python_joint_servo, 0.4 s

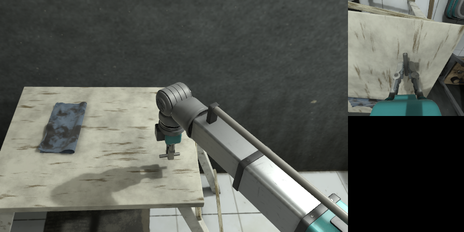R joints -33 130 130 0 -90 114, 671 401 773, 0 -1 -100, -99 -16 0, 8. Torso joints 468. Camera 5 486 1524, 73 -10 -67, -7 -100 6
arm.servo_j([-0.575, 0.130, 0.130, -0.005, -1.573, 1.988])
arm.gripper.move(0.008)
torso.move(0.468)

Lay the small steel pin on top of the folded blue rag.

arm.servo_j([-0.626, 0.167, 0.167, -0.004, -1.573, 2.040])
arm.gripper.move(0.000)
